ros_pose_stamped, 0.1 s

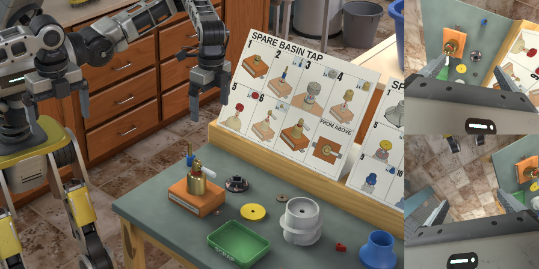R 341 -6 341, 0 0 -100, 0 100 0, 110. L 348 396 237, 3 -4 -100, -26 97 -4, 110. Base. Camera 1459 -408 1052, -69 48 -55, 57 82 0
right_pose: {position: {x: 0.3411, y: -0.0062, z: 0.3411}, orientation: {x: 0.000, y: -1.000, z: -0.001, w: 0.000}}
right_gripper: {position: 0.1100}
left_pose: {position: {x: 0.3480, y: 0.3961, z: 0.2375}, orientation: {x: -0.130, y: 0.991, z: -0.020, w: 0.011}}
left_gripper: {position: 0.1100}
base: {forward: 0.0000, left: 0.0000, turn_left: 0.000}

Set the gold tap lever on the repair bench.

right_pose: {position: {x: 0.3411, y: -0.0062, z: 0.3412}, orientation: {x: 0.000, y: -1.000, z: -0.001, w: 0.000}}
left_pose: {position: {x: 0.3395, y: 0.4036, z: 0.2324}, orientation: {x: -0.156, y: 0.987, z: -0.035, w: 0.009}}
